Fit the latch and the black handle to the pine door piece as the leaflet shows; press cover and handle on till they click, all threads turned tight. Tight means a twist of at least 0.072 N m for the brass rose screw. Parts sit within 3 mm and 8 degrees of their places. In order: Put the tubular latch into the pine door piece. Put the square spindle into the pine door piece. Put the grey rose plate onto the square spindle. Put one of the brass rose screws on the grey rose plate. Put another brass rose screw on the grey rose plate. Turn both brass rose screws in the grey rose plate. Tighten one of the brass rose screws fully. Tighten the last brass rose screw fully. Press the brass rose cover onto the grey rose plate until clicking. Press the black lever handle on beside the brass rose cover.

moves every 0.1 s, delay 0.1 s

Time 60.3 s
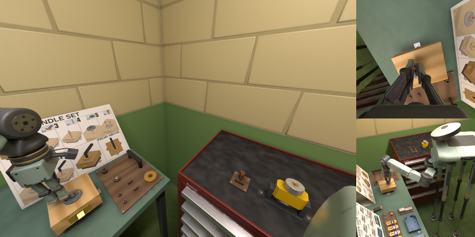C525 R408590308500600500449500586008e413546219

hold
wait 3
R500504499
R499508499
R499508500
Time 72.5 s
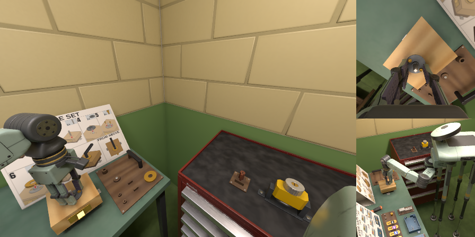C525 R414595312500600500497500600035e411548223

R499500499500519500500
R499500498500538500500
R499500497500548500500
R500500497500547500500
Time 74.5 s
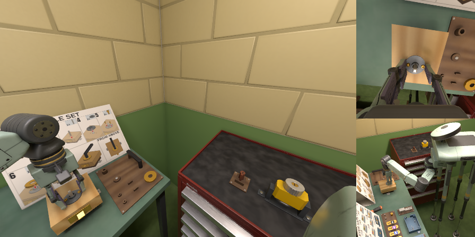C525 R414595311500600500558500581043e407556224

R500501500500483500500
R501501501500464500500
R501500502500455500500e509479497
R501500503500457500482
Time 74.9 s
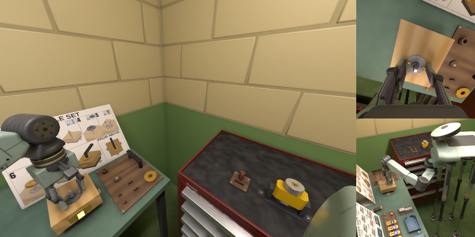C525 R414595311500600500520500598048e409551223

R500499502500474500500
hold
hold
R500500500500503500500
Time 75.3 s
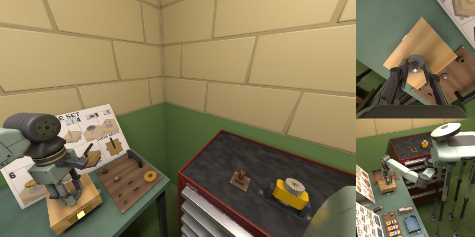C525 R414595312500600500496500600035e411548223

R500500499500519500500
R500500498500538500500
R500500497500547500500
R500500497500546500500
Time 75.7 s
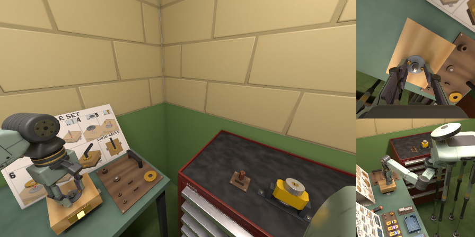C525 R414595311500600500531500595041e409552223

R500501498500530500500
R500501499500507500504
R500501500500483500500e504490498
R501501501500464500500
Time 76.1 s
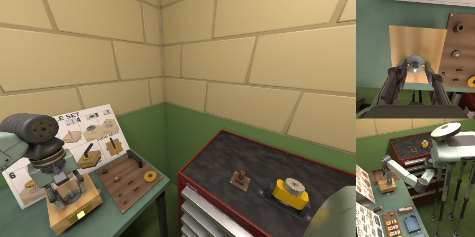C525 R414595311500600500556500583046e407557224

R501500502500456500500
R501500503500457499482
R500500502500473499500
R500500501500492500500
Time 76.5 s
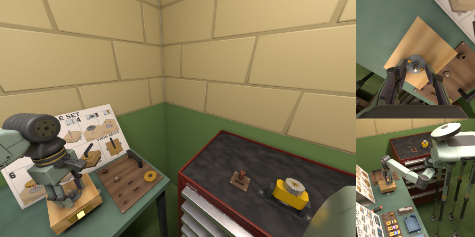C525 R414595312500600500500500600045e410550223

R499500500
R499500500500502500500
R499500499500519500500
R499500498500538500500e494514501
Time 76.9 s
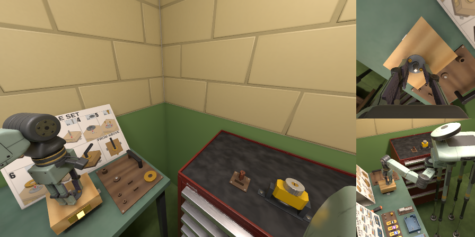C525 R414595312500600500507500600037e410550223

R500500497500547500500
R500501497500547500500
R500501498500531500500
hold
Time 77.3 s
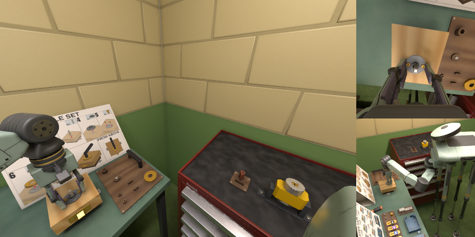C525 R414595311500600500558500581043e408556224

hold
hold
hold
hold
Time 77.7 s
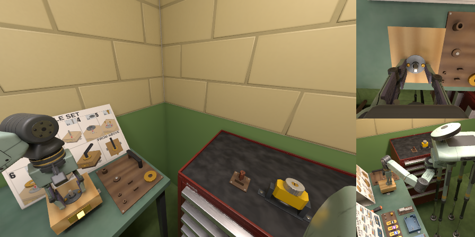C525 R414595311500600500562500578043e407557224

hold
hold
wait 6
R500501500500497500510
R500501501500480500504
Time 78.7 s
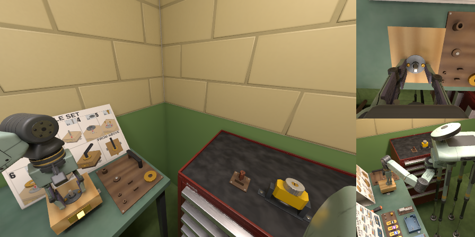C525 R414595311500600500562500578043e407557224

R501501502500462500500
R501499502500454500500e509477497
R501499502500456499482
R500500501500473500500
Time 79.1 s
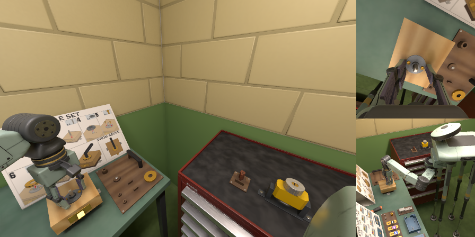C525 R414595312500600500512500599047e410549223

R499500501500492500500
R499500500500499500500
R499500500500503500500
R499500499500520500500
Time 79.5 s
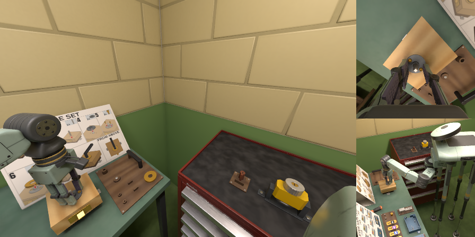C525 R414595312500600500496500600034e411548223

R499500498500538500500
R499500497500547500500
R500500497500546500500
R500500498500529500500
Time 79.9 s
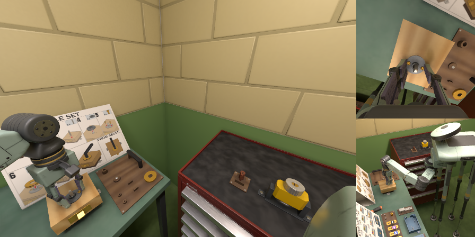C525 R414595311500600500547500588043e407556224

R500500499500507500504
R501500500500482500500
R501500501500463500500e507483496
R501500502500455500500
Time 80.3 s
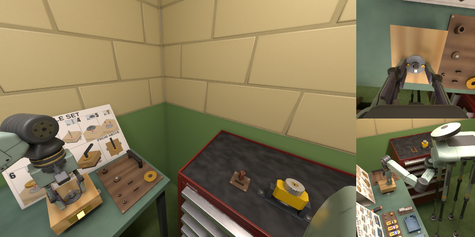C525 R414595311500600500551500586047e407556224

R501500503500457500482
R500500502500474500500
hold
hold
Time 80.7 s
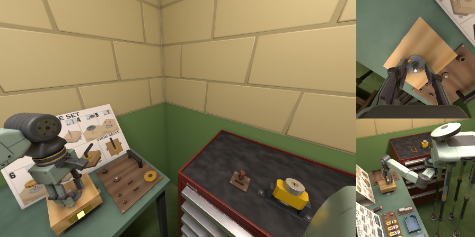C525 R414595312500600499497500600038e410549223

R500500500500502500500
R500500499500519500500
R500500498500538500500
R499500497500547500500e493517501
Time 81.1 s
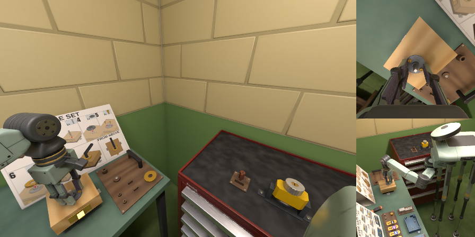C525 R414595312500600500514500599038e409552223

R500500497500547500500
R501500497500530500500
R500500499500508500504
R500500500499484500500
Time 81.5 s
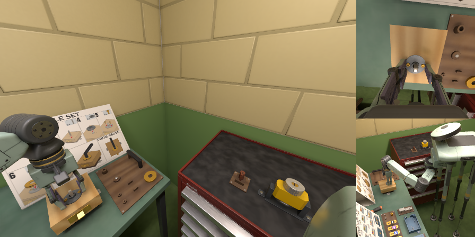C525 R414595311500600501560500580043e407557223

R501500502499465500500
R501500503500456500500
R501500503500456500482
R500500501500473500500
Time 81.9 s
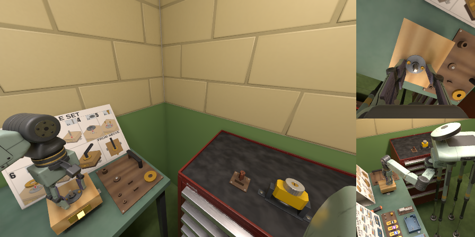C525 R414595312500600500521500598048e409552223

hold
R500500500501499500500
R500500500500502500500
R500500499500519500500
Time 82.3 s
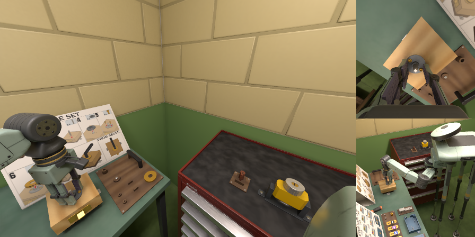C525 R414595312500600500497500600035e410549223

R499500498500538499500e494514500
R499500497500547500500
R499500497500546500500
R501500497500531500500
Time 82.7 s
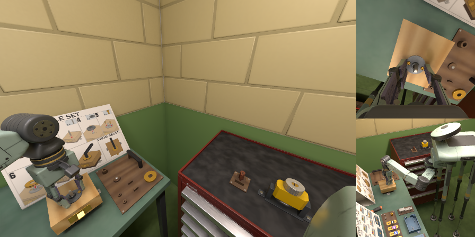C525 R414595311500600500539500592043e408554223

hold
hold
R500500500499502500500
hold
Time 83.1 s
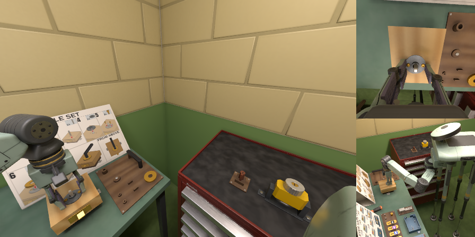C525 R414595311500600501561499579043e407558223

hold
hold
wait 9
R500500500500481500510
R501500501500461500504
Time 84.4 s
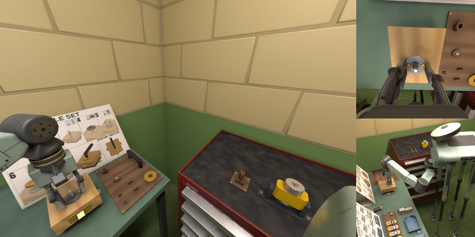C525 R414595311500600500560500580044e407557223

R501500502499453500500
R501500503499456500482
R500500502500474500500
R499500500
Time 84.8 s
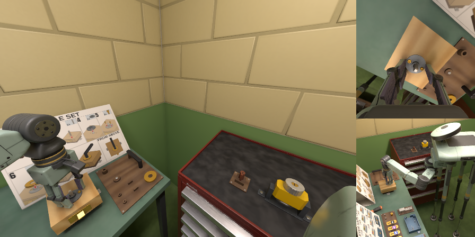C525 R414595312500600500499500600041e410550223

R499500500500499500500
R499500500500502500500e501498499
R499500499500519500500e498505499
R499500498500539501500
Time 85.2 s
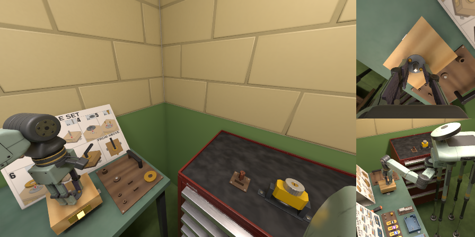C525 R414595312500600500500500600035e410550223

R500500497500547500500
R500500498500531500500
R501500498500513500500
R501500499
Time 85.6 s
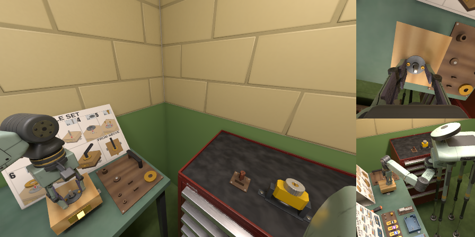C525 R414595311500600500546500589043e408556223

hold
R500500500500500500500
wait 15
R500500499500510500500
R500500498500519500500
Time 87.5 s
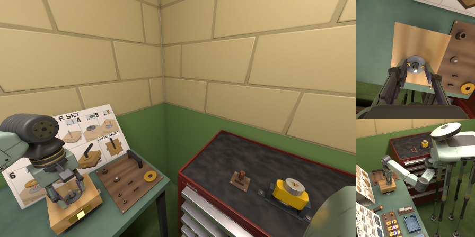C525 R414595311500600500548500588043e408556223

R500500499499516500500
hold
hold
hold
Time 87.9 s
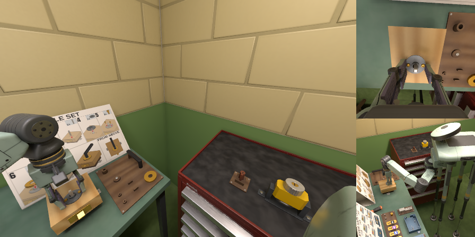C525 R414595311500600500561500579043e407558224

hold
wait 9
R500498499500501500510
R500496499500501500504
R500495500
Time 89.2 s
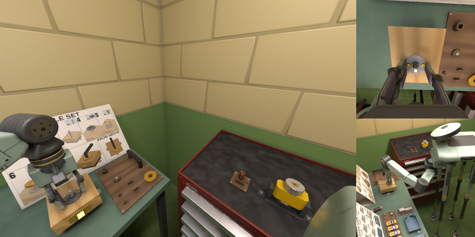C525 R414594311500600500562500579048e407557224

R499497500500498500500
R497499499500487500500
R496499497500474500500
R494499497500462500500
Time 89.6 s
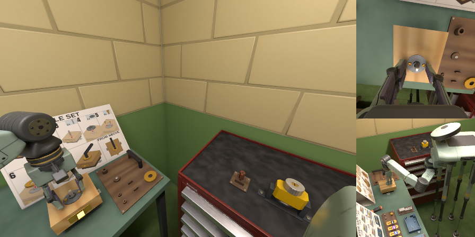C525 R413594310500600500551500586047e407556224

R493500496500455500500
R492500495500453500500e511480490
R493500495500454500468
R494499496500459500500e505492495
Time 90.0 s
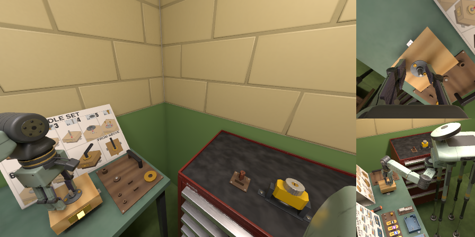C525 R410593308500600500478500597047e412547219

R495500497500467500500e499503497
R496504499500481500500e497506499
R499506500500493500500
R500505500
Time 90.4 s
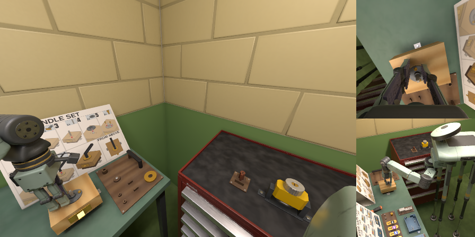C525 R408594308500600500449500586023e412548219

R500502500500500500481
R500500500
hold
hold
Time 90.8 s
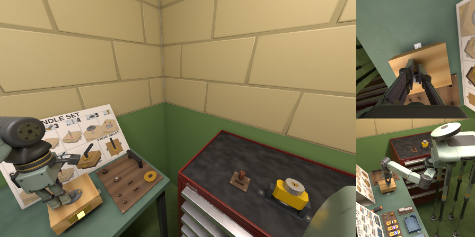C525 R408595308500600500448500585008e412549219

hold
hold
hold
hold
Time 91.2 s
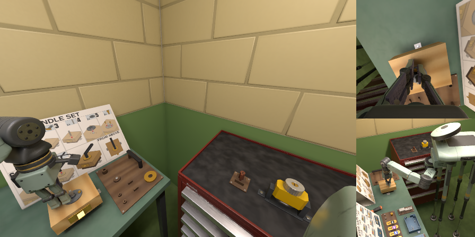C525 R408595308500600500448500585007e412549219

R500499502500525500500
R499499503500546500500
R499499502501535500500
R500499501501512500510
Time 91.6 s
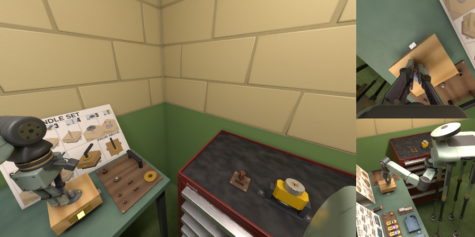C525 R408595308500600499486501599008e410553220

R500499500500502500506
hold
R500501500500500500500
R500501500500498500500
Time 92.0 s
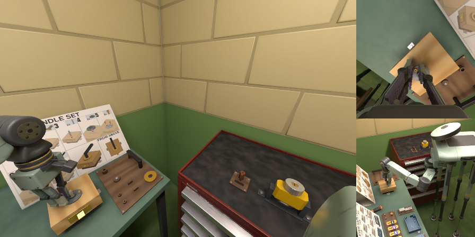C525 R408595308500600500491500600014e409554220

R500500499500488500500
R500500498500476500500
R501500498500471500500
R501500499500472500500
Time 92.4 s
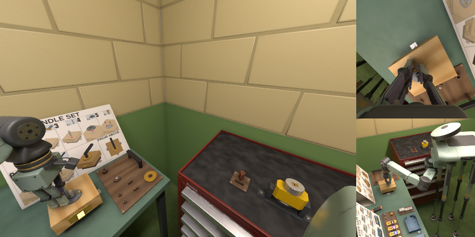C525 R408595308500600500462500592014e410551219

R500500499500483500500
R500500500500495500486
hold
R500500500
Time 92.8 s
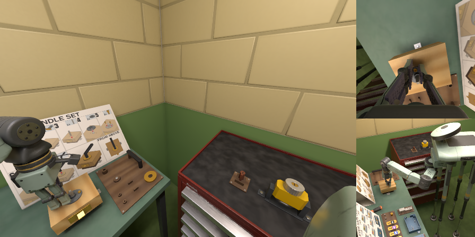C525 R408595308500600500449500586012e411550219

hold
hold
hold
R500500500500504500500
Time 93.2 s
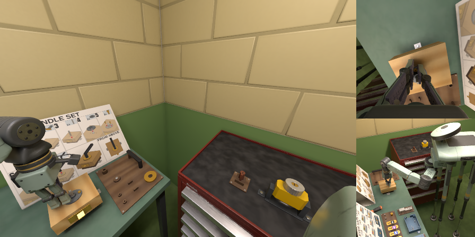C525 R408595308500600500449500586008e411550219

R499500501500524500500
R499500503500543500500e493514505
R500500502500533500500
R500499501500513500510
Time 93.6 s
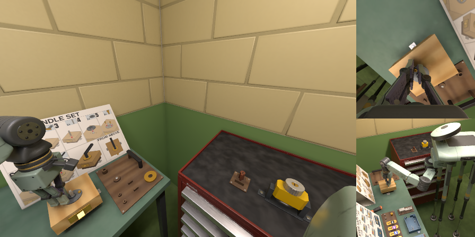C525 R408595308500600500488500599008e409554220

R500499500500502500506
hold
hold
R500501500500498500500
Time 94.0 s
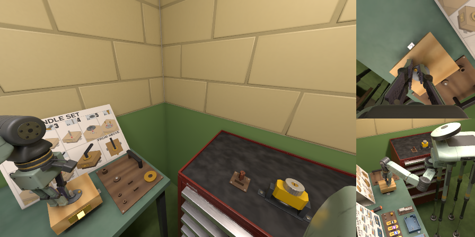C525 R408595308500600500490500600014e409554220

R500501499500488500500
R500500498500477500500
R501499498500471500500
R501500499500472500500
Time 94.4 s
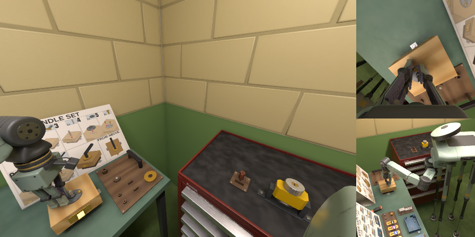C525 R408595308500600500462500593014e411551219

R500500499500483500500
R500500500500494500486
hold
hold
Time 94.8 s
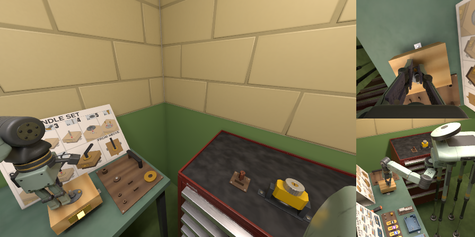C525 R408595308500600500448500585010e412549219

hold
hold
hold
R500500500501505500500
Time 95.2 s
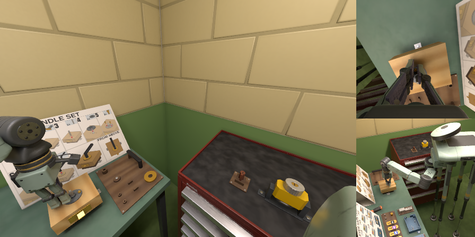C525 R408595308500600500448501586007e412549219

R500500502501525500500
R499500502500543500500
R499500502500533500500
R500502501500513500514
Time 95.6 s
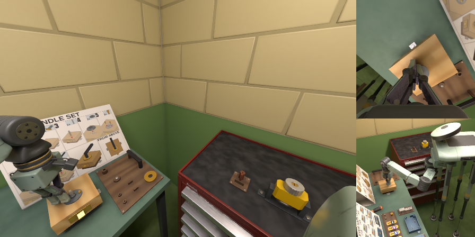C525 R408595308500600500489500599000e409555220

R500501500
hold
hold
R500502500500498500500
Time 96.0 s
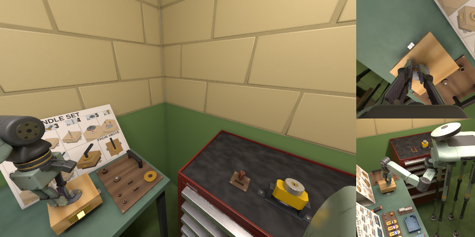C525 R408595308500600500491500600014e409555220

R500500499500488500500
R500499499500476500500
R500500498500471500500
R501500498500472500500
